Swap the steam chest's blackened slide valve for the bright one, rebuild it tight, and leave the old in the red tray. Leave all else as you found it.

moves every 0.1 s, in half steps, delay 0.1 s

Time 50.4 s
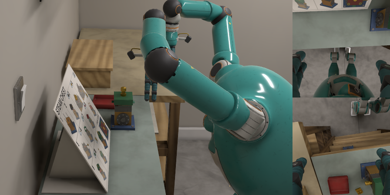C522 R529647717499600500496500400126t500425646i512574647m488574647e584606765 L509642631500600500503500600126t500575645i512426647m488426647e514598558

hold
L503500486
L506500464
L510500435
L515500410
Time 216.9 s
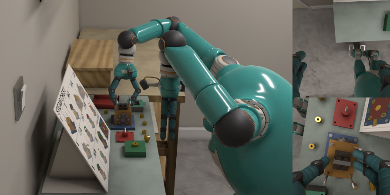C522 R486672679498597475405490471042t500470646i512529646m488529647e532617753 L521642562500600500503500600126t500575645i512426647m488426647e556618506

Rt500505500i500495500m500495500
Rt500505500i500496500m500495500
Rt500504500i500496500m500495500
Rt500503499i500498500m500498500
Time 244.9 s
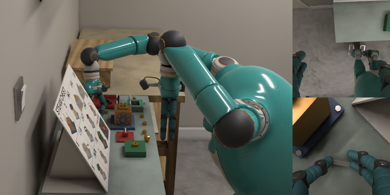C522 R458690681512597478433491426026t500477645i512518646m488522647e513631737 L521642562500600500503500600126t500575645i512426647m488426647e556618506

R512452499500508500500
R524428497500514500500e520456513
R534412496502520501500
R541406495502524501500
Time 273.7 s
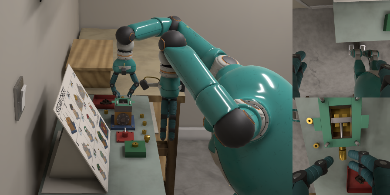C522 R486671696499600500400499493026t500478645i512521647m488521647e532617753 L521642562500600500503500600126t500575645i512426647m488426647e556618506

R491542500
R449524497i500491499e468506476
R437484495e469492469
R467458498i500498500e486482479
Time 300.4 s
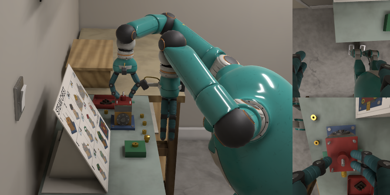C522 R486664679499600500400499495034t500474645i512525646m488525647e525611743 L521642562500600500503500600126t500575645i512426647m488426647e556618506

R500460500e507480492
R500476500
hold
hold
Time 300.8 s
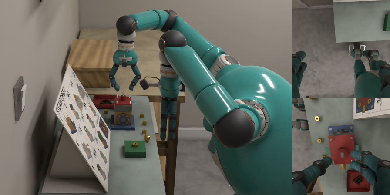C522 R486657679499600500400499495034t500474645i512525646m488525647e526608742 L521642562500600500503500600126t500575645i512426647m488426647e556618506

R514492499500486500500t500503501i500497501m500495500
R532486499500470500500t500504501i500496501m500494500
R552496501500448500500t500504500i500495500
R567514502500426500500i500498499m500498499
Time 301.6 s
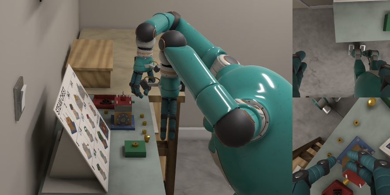C522 R504665679498600500437499422018t500482644i512518646m488517646e531611749 L521642562500600500503500600126t500575645i512426647m488426647e556618506

R510580499499428497500m500503501
R502584496499440497500
R499568497501456498500
R498544499500472500500
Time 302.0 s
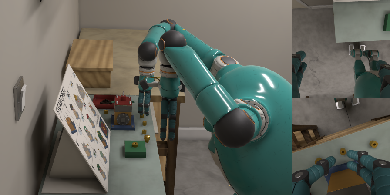C522 R506682679500600500483500401021t500481645i512519646m488518646e528620750 L521642562500600500503500600126t500575645i512426647m488426647e556618506

R500522500
R500506500500496500500
R500500500
hold
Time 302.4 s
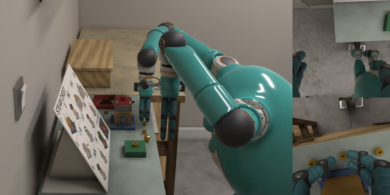C522 R506686679500600500493500400021t500480645i512519646m488519646e526623750 L521642562500600500503500600126t500575645i512426647m488426647e556618506

R500502500
R500510500
R500520500
R499522502e498504499
R500516500
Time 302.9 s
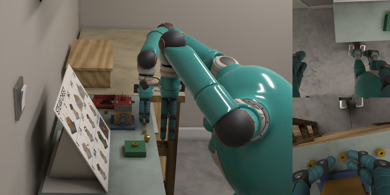C522 R506689679500600500492500400021t500480645i512519646m488519646e526624750 L521642562500600500503500600126t500575645i512426647m488426647e556618506

R500508500
hold
hold
hold
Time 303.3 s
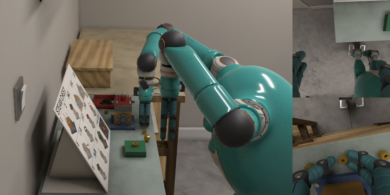C522 R506691679500600500492500400021t500480645i512519646m488519646e525624750 L521642562500600500503500600126t500575645i512426647m488426647e556618506

Rt500505500i500495500m500495500
hold
Rt500505500i500495500
Rt500505500i500495500m500495500
Rt500505500i500495500m500495500
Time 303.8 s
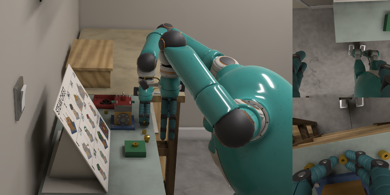C522 R506691679500600500492500400012t500485645i512514647m488514646e525624750 L521642562500600500503500600126t500575645i512426647m488426647e556618506

Rt500505500i500495500m500495500
Rt500501500i500499500m500499500
Rt500504498i500498498m500497498
Rt500507496i500495497m500495497
Rt500509496i500493497m500493497
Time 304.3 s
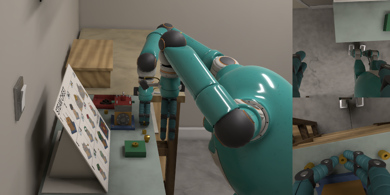C522 R506691679500600500492500400008t500487646i512512647m488512647e525624750 L521642562500600500503500600126t500575645i512426647m488426647e556618506

Ri500494498
hold
R501492498
R503476499500498500500
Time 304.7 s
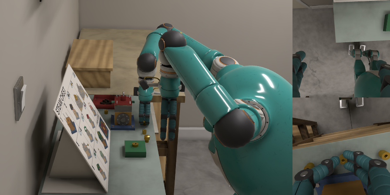C522 R506691679500600500492500400005t500489645i512511646m488512646e525624750 L521642562500600500503500600126t500575645i512426647m488426647e556618506

R505456496500492500500
R505438491500486500500
R495422488500482500500
R477414483500480500500e496468482
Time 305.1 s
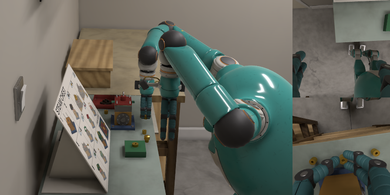C522 R507682678500600500498500400005t500489645i512511646m488512646e526621750 L521642562500600500503500600126t500575645i512426647m488426647e556618506

R459418483500480500500e489466469
R445430484500480500500
R441448486500484500500
R448468490500488500500
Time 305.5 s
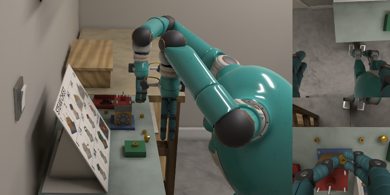C522 R499664674500600500513500401005t500489645i512511646m488512646e524614744 L521642562500600500503500600126t500575645i512426647m488426647e556618506

R463488493500492500500
R481504497
R492510498
hold
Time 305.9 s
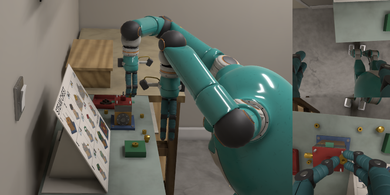C522 R491660673500600500520500402005t500489645i512511646m488512646e521615740 L521642562500600500503500600126t500575645i512426647m488426647e556618506

R500502500
hold
hold
R504510502497500501500
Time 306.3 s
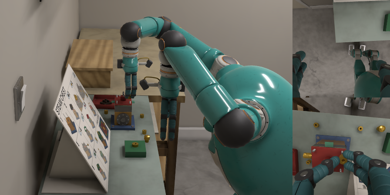C522 R491661673500600500519500402005t500489645i512511646m488512646e521615740 L521642562500600500503500600126t500575645i512426647m488426647e556618506

R507518504493500501500
R504516505
R501512503498500499500
hold
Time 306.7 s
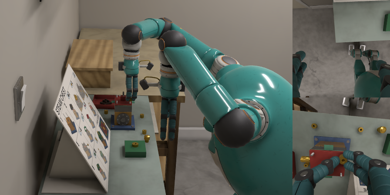C522 R492664673500600497519497402005t500489645i512511646m488512646e522617742 L521642562500600500503500600126t500575645i512426647m488426647e556618506

hold
R501500498
hold
R500500500
R500502500
R500506500500508500500
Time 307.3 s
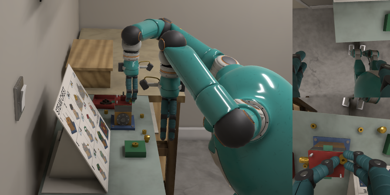C522 R492665673500600496519497402005t500489645i512511646m488512646e522617742 L521642562500600500503500600126t500575645i512426647m488426647e556618506

R502504501500546500500e506490501
R502502501500588500500
R504500500500606500500t500506498i500495498m500494498
R503500499501608498500t500507497i500494498e508480498
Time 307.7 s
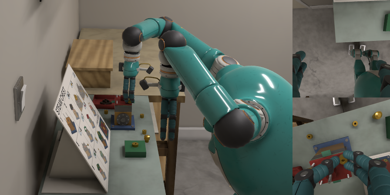C522 R492666673499600496475496403005t500489645i512511646m488512646e523616743 L521642562500600500503500600126t500575645i512426647m488426647e556618506

R503500499501608498500m500493498
R504500497500610500500
R501500498500610500500e506480494
R501500498500602500500
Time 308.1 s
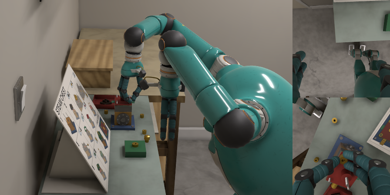C522 R492666672497600498412497453005t500489645i512511646m488512647e524612742 L521642562500600500503500600126t500575645i512426647m488426647e556618506

R501500498500562500500
R500500500500522500500
Rt500504498i500496498m500496498
hold
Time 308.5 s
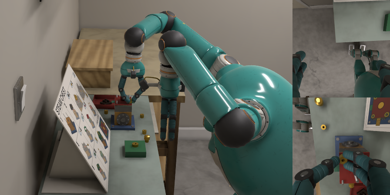C522 R493666672497600499401497489005t500489645i512511646m488511647e525609741 L521642562500600500503500600126t500575645i512426647m488426647e557618506

Rt500504499i500497499m500497499
Rt500502500i500499500m500499500
Rt500499500i500501500m500501500
Rt500498500i500502500m500502500
Rt500497500i500503500m500503500
Rt500496500i500505500m500504500
Rt500492500i500509500m500508500
Ri500508500
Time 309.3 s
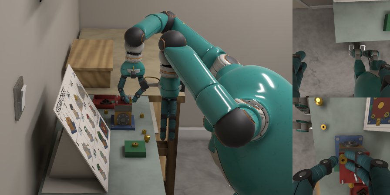C522 R493666672497600499401497489012t500485645i512515646m488515647e525609741 L521642562500600500503500600126t500575645i512426647m488426647e557618506

Ri500505500m500504500
Rt500498500i500501500
R500500500500498500500
R500500500501486498500
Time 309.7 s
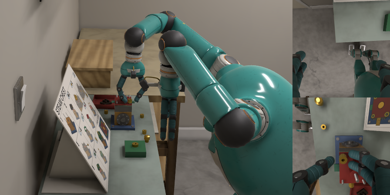C522 R493666672497600499401497489025t500479645i512522646m488521647e525609741 L521642562500600500503500600126t500575645i512426647m488426647e557618506

R500500500501470498500
R498500499501450498500
R497500501501432498500e495506497
R498500499501422498500
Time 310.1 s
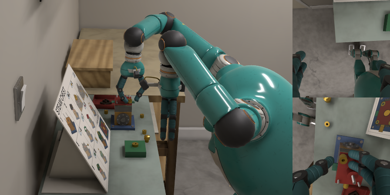C522 R492666672498600499406498467025t500478645i512521646m488521647e524611741 L521642562500600500503500600126t500575645i512426647m488426647e557618506

R498500499501418498500
R496502498501422498500
R496500498501430498500
R497500501500446500500e497502496
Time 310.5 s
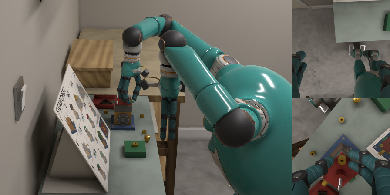C522 R492666672500600499440499420025t500478645i512521646m488521647e522613741 L521642562500600500503500600126t500575645i512426647m488426647e557618506

R499500502500466500500
R500500500500484500500
hold
R500500500500500500500
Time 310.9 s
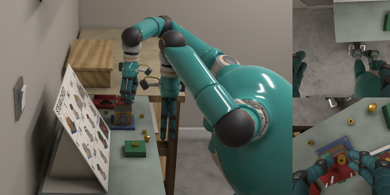C522 R492666672500600500466500406025t500478645i512521646m488521647e522614740 L521642562500600500503500600126t500575645i512426647m488426647e556618506

hold
R498500499
R487500500
R477502497
R478502486
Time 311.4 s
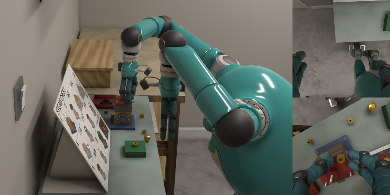C522 R490666672500600500466500406025t500478645i512521646m488521647e521614740 L521642562500600500503500600126t500575645i512426647m488426647e556618506

R485500474
R503500474
R522500480
R536500483
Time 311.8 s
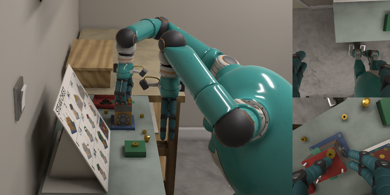C522 R487666669500600500466500406030t500474646i512521646m488521647e518614736 L520642562500600500503500600126t500575645i512426647m488426647e556618506

R544500485t500508498
R550498518t500512497
R546498554t500510498
R519500553t500502500e535500544
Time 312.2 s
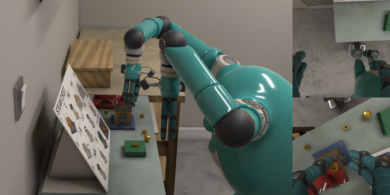C522 R495666669500600500466500406026t500477645i512521646m488521647e521614739 L521642561500600500503500600126t500575645i512426647m488426647e557618506

R489500528t500498501e513498514
R472502514
R461504509m500491498
R450504480m500487497
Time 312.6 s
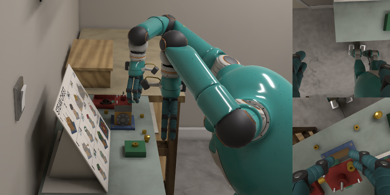C522 R496665675500600499467499406030t500479645i512521646m488531649e525614744 L521642561499600500503500600126t500575645i512426647m488426647e557618506

R449502447m500487497
R478500449m500496499
R513500473m500501500
R533500481t500506499m500503501
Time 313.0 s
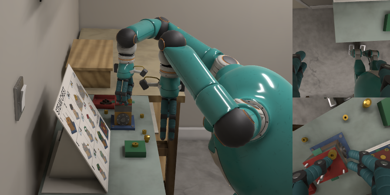C522 R488666669500600500466500406030t500473647i512521646m488518646e518615736 L520642562500600500503500600126t500575645i512426647m488426647e556618506

R542500486t500510498
R547498519t500512497e528492533
R545498556t500510497e546494557
R520500552t500501499
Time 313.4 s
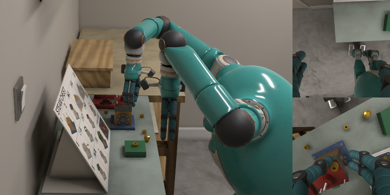C522 R496666669500600500466500406026t500478645i512521646m488521647e521613739 L521642561500600500503500600126t500575645i512426647m488426647e557618506

R490500527t500498501
R472502514m500495499
R461502509t500498501m500491498
R451504480m500487497
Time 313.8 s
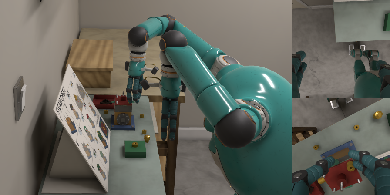C522 R496665675500600499467499406030t500479645i512521646m488531648e525614744 L521642561499600500503500600126t500575645i512426647m488426647e557618506

R449502447m500487497
R478500449m500496499
R513500473m500501501
R533500481t500506499m500503501
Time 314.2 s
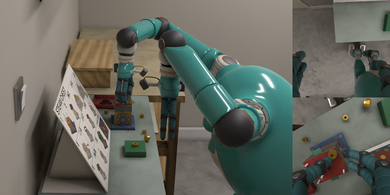C522 R488666669500600500466500406030t500473647i512521646m488518646e518615736 L520642562500600500503500600126t500575645i512426647m488426647e556618506

R542500486t500509498
R545500518t500512497e526492532
R545500556t500510497e547494560
R520500552t500502500
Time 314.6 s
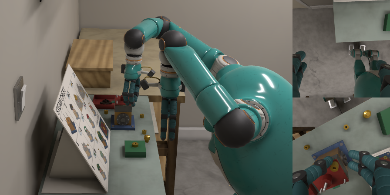C522 R495666669500600500466500406026t500478645i512521646m488520647e521614739 L521642561500600500503500600126t500575645i512426647m488426647e557618506

R490500527t500498501
R472500514
R461502509m500491498
R451502480m500487497
